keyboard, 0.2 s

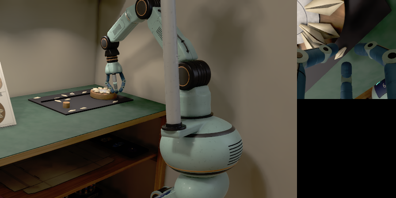R -129 455 1854, 21 97 -10, 87 -23 -44, 28, tips 0 -22 146, 19 11 146, -19 11 146. Base. Camera 518, 2 25 97, 100 -9 0

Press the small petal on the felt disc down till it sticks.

> a2 f2 w1
